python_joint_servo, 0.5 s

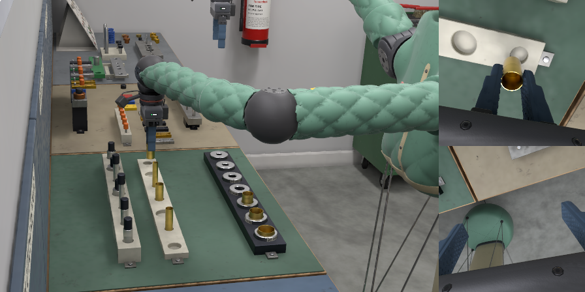R joints -19 124 27 118 -60 79 -141, 623 -401 304, 0 0 -100, 0 -100 0, 110. L joints 91 15 -93 82 -90 87 -108, 844 -101 73, 0 0 -100, 9 -100 0, 23. Torso joints 609. Base. Camera 922 1613 737, -15 -92 -36, -99 14 5
right.servo_j([-0.335, 2.165, 0.476, 2.060, -1.045, 1.375, -2.463])
right.gripper.move(0.110)
left.servo_j([1.582, 0.263, -1.622, 1.431, -1.566, 1.518, -1.886])
left.gripper.move(0.023)
torso.move(0.609)
base.move(0.000, 0.000, 0.000)

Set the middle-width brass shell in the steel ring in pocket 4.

right.servo_j([-0.340, 2.163, 0.473, 2.062, -1.051, 1.368, -2.462])
left.servo_j([1.613, 0.450, -1.611, 1.725, -1.546, 1.539, -1.780])
left.gripper.move(0.017)
torso.move(0.613)
